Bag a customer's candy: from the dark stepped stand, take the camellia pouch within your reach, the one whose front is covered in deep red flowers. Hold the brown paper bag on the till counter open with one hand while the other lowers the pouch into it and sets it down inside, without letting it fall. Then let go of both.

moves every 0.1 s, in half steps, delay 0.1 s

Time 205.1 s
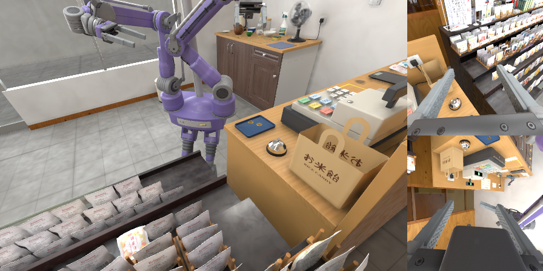C538 R435532447593532481522491597080e440527538 L536524435487538408401494512080e459550511

hold
L514502498
L538504495504498501500
L558506494507496503500
L568508492507496503496
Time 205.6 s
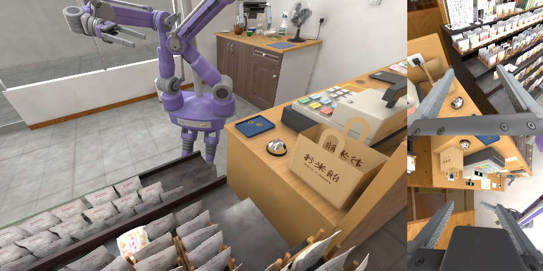C538 R435532447593532481522491597080e440527538 L543524434488540409401492510080e464546510

L579512490508496501500
L592516490511494502500
L599520488511494502500
L601524488511494502496
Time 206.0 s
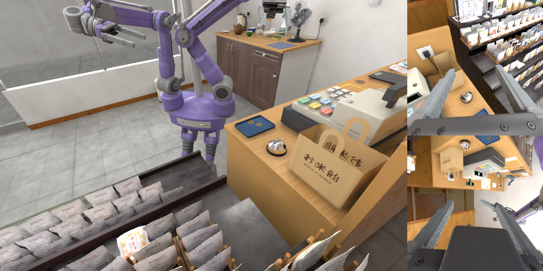C538 R435532447593532481522491597080e440527538 L563528431490547412401490506076e477538508

L599528486511494502500
L593534485510494500500
L578540480510496500500
L560544471511500502497
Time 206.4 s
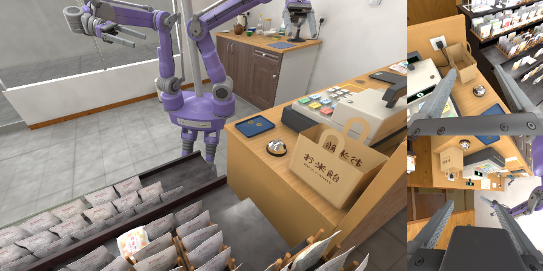C538 R435532447593532481522491597080e440527538 L583535427492553416401488502072e492531505

L536548463511504502500
L513550457511508502500
L485552450511512502500
L460554444510516500496
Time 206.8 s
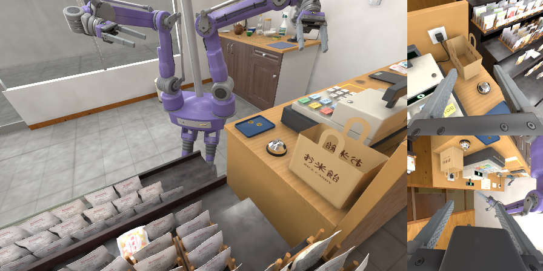C538 R435532447593532481522491597080e440527538 L586547418486560421401486507069e501529505

L443554443510518500500
L433554445511520502500
L427552446511520502500
L422552449510520500496
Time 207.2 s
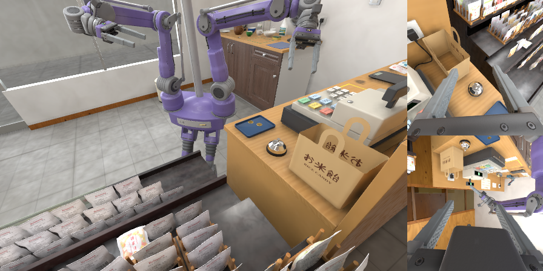C538 R435532447593532481522491597080e440527538 L572559405474565429403484521065e503529508

L417552456510522498500
L416550460508522499500
L412550463508522499500
L411550467508520499497
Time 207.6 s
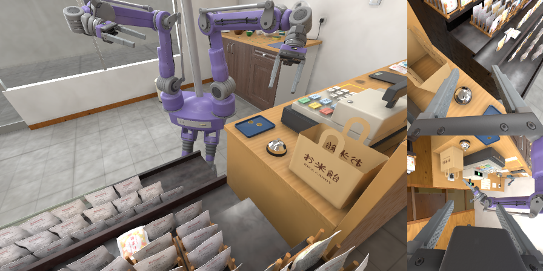C538 R435532447593532481522491597080e440527538 L553571396464570439408483535061e505528510

L409548470508520499500
L407548470508522497500
L409548466506522497500
L410548463506520497495
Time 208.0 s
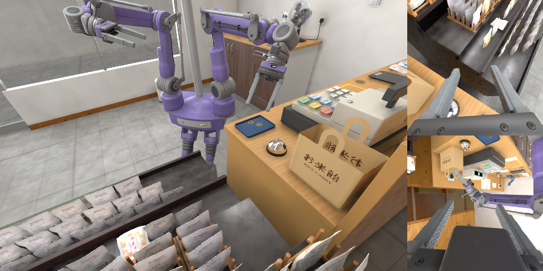C538 R435532447593532481522491597080e440527538 L532582389456574449414483549058e508528511

L412548461505520495500
L411548459505520495500
L413548457503520495500
L413548455503520493496
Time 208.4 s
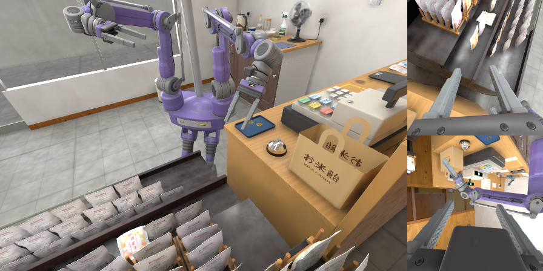C538 R435532447593532481522491597080e440527538 L512593379452578459422484561053e513528504

L411546457503518493500
L410546461501516494500
L409546468501516494500
L406544472501516494496
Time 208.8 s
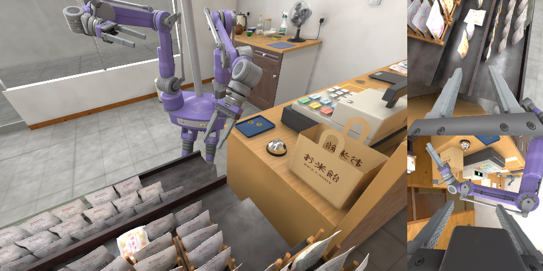C538 R435532447593532481523491597080e440527538 L492603371452581467430487570049e515529493

L404544476499516496500
L403544481499516496500
L402544485499514494500
L399544490497514494495
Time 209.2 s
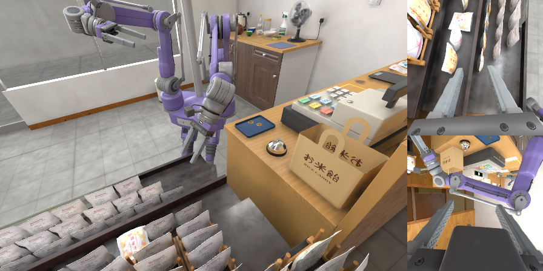C538 R435532446593532481522491597080e440527538 L470613366452583473439490578045e512532483

L397542494495514495500
L398542498495514495500
L399542504497514496500
L400538508497514496497
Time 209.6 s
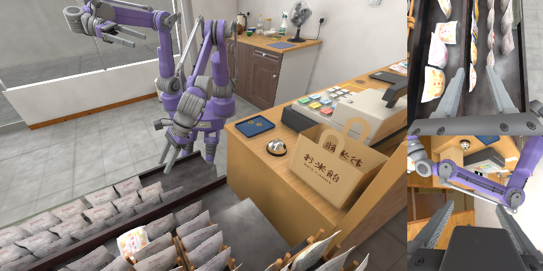C538 R435532447593532481522491597080e440527538 L447623366452584475447495585040e507536475

L408534508495512497500
L419530511495510497500
L433526510496508499500
L443522508498508498500
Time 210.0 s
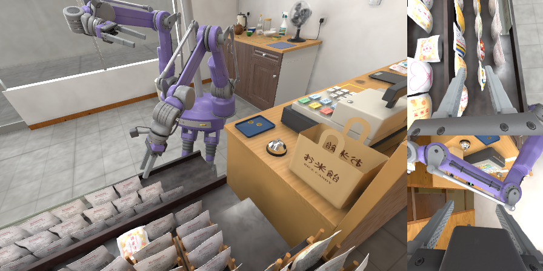C538 R435532447593532481522491597080e440527538 L429630368452585476454499589037e500540470

L461514507
L484506503498502500500
hold
L502500502500500500500
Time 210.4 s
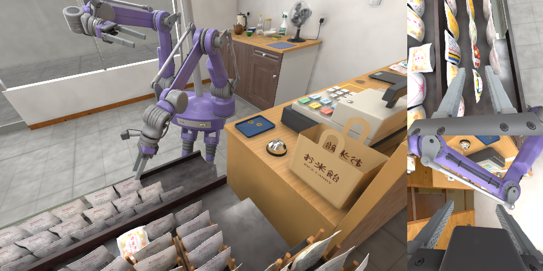C538 R435532447593532481522491597080e440527538 L424632369452585477456500590037e498541469

hold
L500500500500500500497
L493512497
L482532491
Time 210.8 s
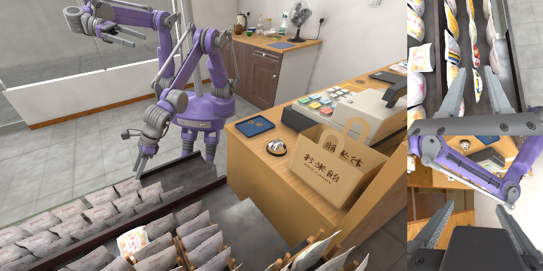C538 R435532447593532481522491597080e440527538 L423633369452585477456500590034e498541468

L471552487
L465564484500500500497
L463566484
L467562486500500500497
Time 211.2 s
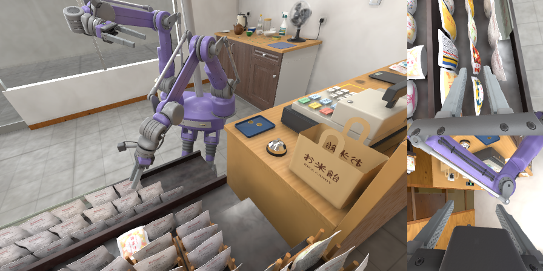C538 R435532446593532481522491597080e440527538 L416646366452585477456500590031e492549461

L471554485
L473548487500500500497
L476542490
L480534491
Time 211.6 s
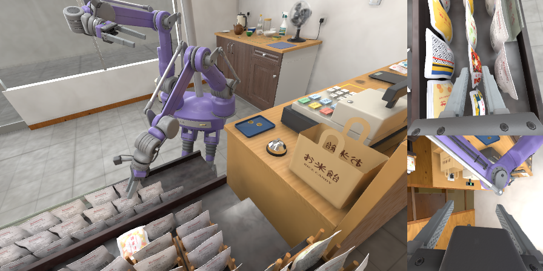C538 R435532446593532481522491597080e440527538 L410657363452585477456500590025e487556455

L489520494
L495508497
hold
L500500500500500500497
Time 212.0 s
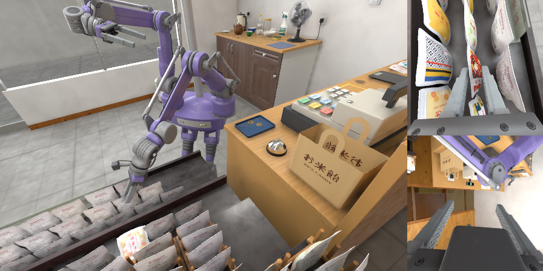C538 R435532447593532481522491597080e440527538 L408660362452585477456500590025e485559453

hold
hold
L502498500500500500497
hold
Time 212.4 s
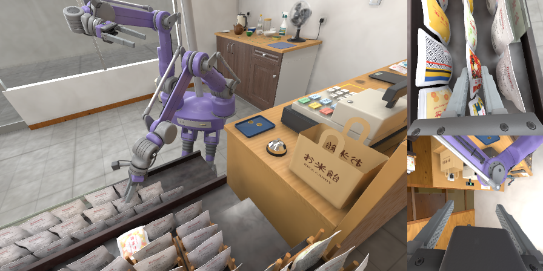C538 R435532446593532481522491597080e440527538 L408660362452585477456500590019e486558453

L500500500500500500497
hold
L500500500500500500497
L500500500
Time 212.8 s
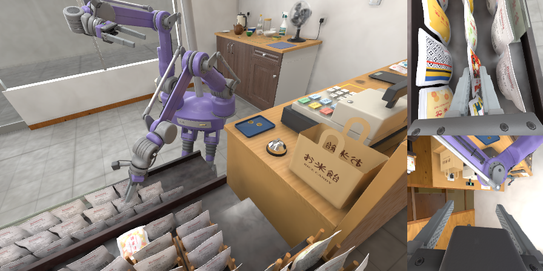C538 R435532446593532481522491597080e440527538 L408660362452585477456500590013e486558453

L500500500500500500497
hold
L500500500500500500497
hold
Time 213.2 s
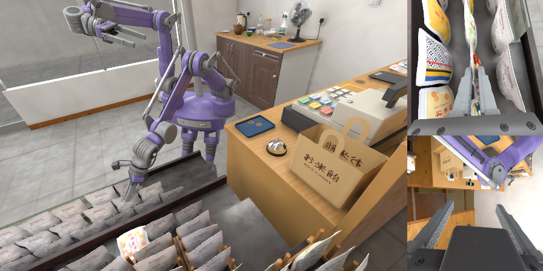C538 R435532447593532481522491597080e440527538 L408660362452585477456500590004e486558453

L500500500500500500497
hold
hold
hold
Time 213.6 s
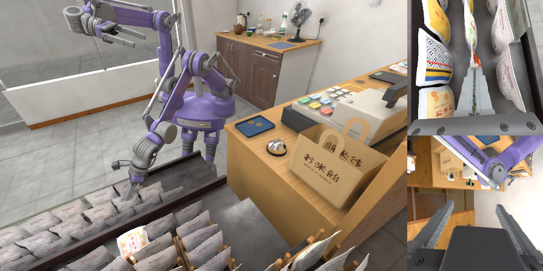C538 R435532447593532481522491597080e440527538 L408660362452585477456500590002e486558453

hold
L500500500500500500508
L500496500
L500480500
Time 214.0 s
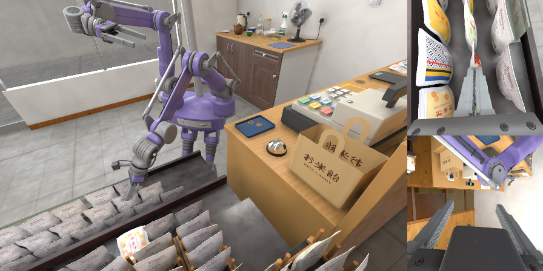C538 R435532446593532481522491597080e440527538 L408659362452585477456500590002e486558453

L500460500
L500440500
L500424502
L500412500
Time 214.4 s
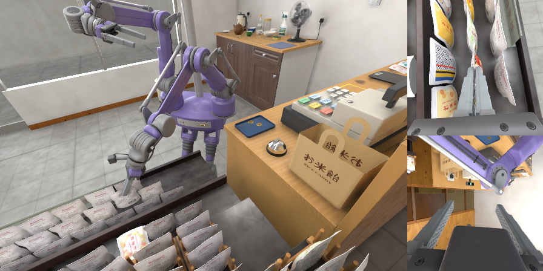C538 R435532446593532482522491597080e440527538 L408647362452585477456500590002e488553457

L500410500
L500422500
L500438500
L500466500
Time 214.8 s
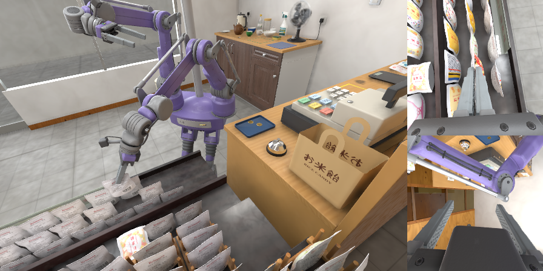C538 R435532447593532482522491597080e440527538 L408630362452585477456500590002e491548462

hold
hold
hold
hold
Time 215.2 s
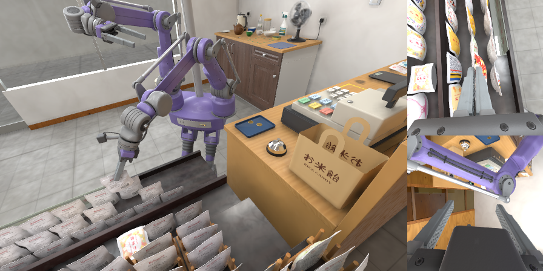C538 R435532446593532481522491597080e440527538 L408629362452585477456500590002e491548462

hold
hold
hold
hold
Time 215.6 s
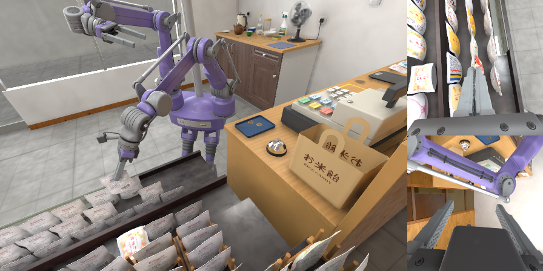C538 R435532446593532481522491597080e440527538 L408629362452585477456500590002e491548462

hold
hold
hold
hold
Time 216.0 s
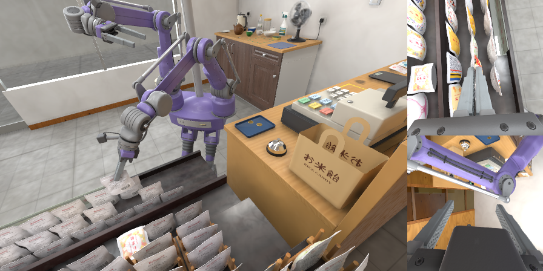C538 R435532446593532481522491597080e440527538 L408629362452585477456500590002e491548462

hold
hold
hold
hold
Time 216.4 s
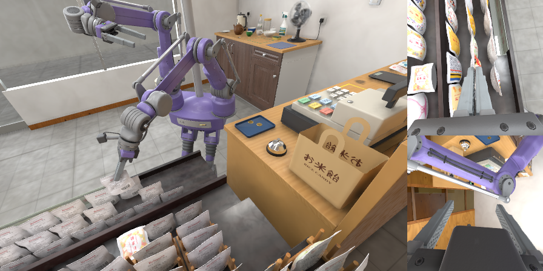C538 R435532447593532481522491597080e440527538 L408629362452585477456500590002e491548462

hold
hold
hold
L519490503500496500500
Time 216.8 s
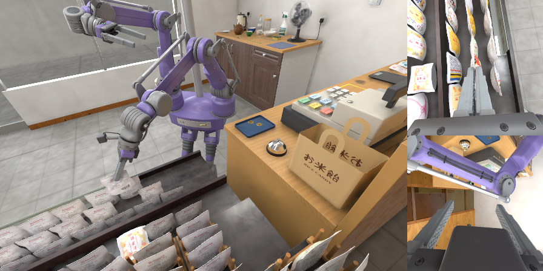C538 R435532447593532481522491597080e440527538 L408629362452585477456500590002e491548462

L542480507500490500500
L557474510500486500500
L567470510500484500500
L577464513500480500500
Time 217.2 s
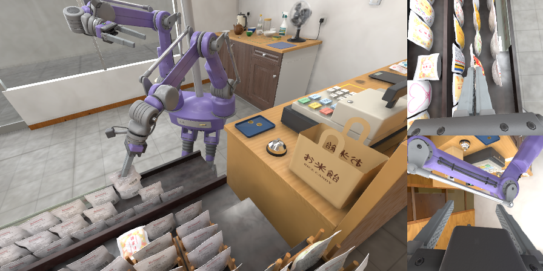C538 R435532447593532481522491597080e440527538 L420623364454585472448500585002e497541468

L588460513500478500500
L592458514500478498500
R504502499498500502500 L592458516500478498500
R519510493491496508500 L592458516500476500500
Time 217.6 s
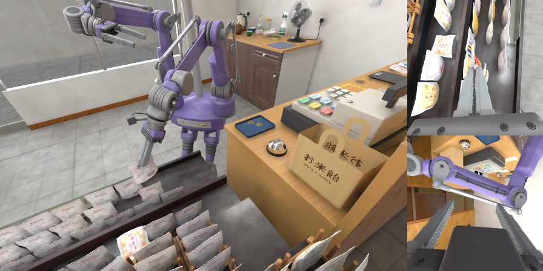C538 R435532446593532481522491597080e440527538 L440614367460585465434500575002e506534481

R538520483480492514496 L592458514500476500500
R555528476473490519500 L594458514500478500500
R564532472467488522492 L594458514500478500500
R575538466462486527500 L592458516500476500500
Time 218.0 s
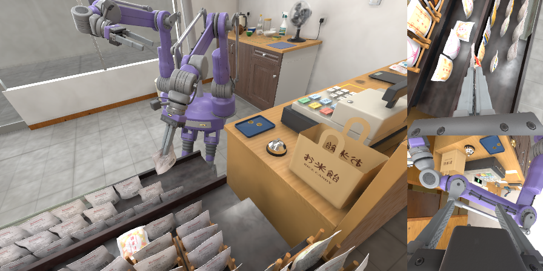C538 R446538442589541482514513598072e439527542 L461605370466585458422500563002e512529493

R582542461459484530497 L592458516500476498500
R586544460455484532500 L594458516500476498500
R586546460455484532496 L594458514500478500500
R588544460455482532500 L594458516500478500500
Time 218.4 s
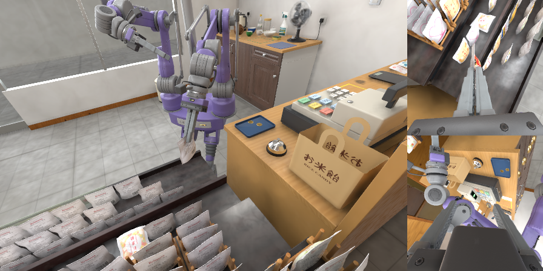C538 R465548433581555477495545589065e434528547 L482595374474585453412500548002e515527505

R588544456455482532497 L594458516502476500500
R586542456455484530500 L592458516500476500500
R586542456453484531497 L592458514500476498500
R588542456453484533500 L592458516500476498500
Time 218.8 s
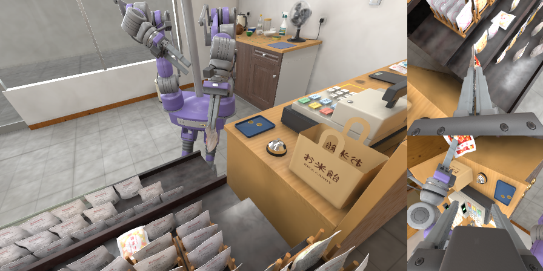C538 R485557423570563467470568567059e428528546 L503585377483585450405500531002e515527513

R588542456455484532496 L594460516500478500500
R588542456455482532500 L594460514500478500500
R587542454455482532497 L592462514500476498500
R589540454455482530500 L592466514500478498500
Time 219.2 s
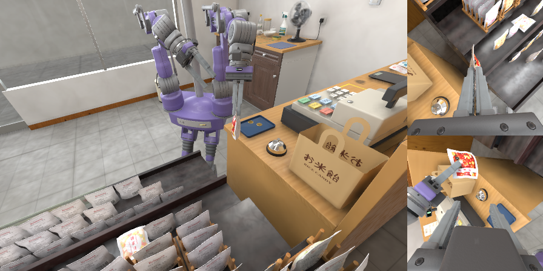C538 R504567413559566453444575536052e426528538 L523576380492585448401500514002e512528516

R590538456455484530496 L594468512500478500500
R588538456455484530500 L597472509500478500500
R588536458457482532497 L599476507500476498500
R588536458457482532500 L601480506500476498500
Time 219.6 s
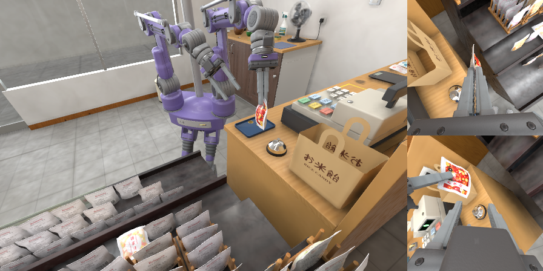C538 R524575404551560439425566502045e431528526 L545570383501585447400500497002e510528513

R588534456457484530497 L601484506500476500500
R585532454457484530500 L601484506500478500500
R585530452457482530496 L600484504500478498500
R583526451457482530500 L590486504500480498500
